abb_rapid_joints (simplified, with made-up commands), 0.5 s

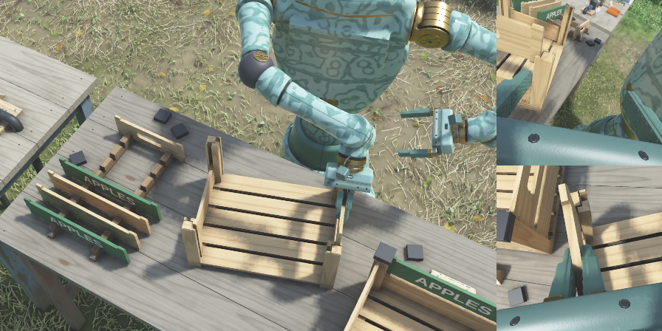R joints 106 -8 -103 68 -138 85 55, 598 101 234, 59 2 -80, 5 -100 1, 9. L joints -6 73 10 125 -60 72 -85, 343 220 271, 4 -95 -31, -99 -8 11, 110. Torso joints 325. Base. Camera 1394 84 1553, -55 -15 -82, -24 97 -2
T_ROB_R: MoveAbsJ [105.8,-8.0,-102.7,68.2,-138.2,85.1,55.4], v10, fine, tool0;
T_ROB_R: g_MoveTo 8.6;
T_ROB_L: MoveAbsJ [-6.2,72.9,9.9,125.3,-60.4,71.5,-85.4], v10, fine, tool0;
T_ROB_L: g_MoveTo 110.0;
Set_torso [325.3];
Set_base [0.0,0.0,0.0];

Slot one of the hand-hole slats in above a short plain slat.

T_ROB_R: MoveAbsJ [98.5,-8.8,-106.1,66.9,-143.1,80.3,60.8], v150, fine, tool0;
T_ROB_R: g_MoveTo 0.5;
T_ROB_L: MoveAbsJ [-6.3,72.9,10.0,125.3,-60.4,71.6,-85.4], v10, fine, tool0;
Set_base [0.1,-0.2,0.0];
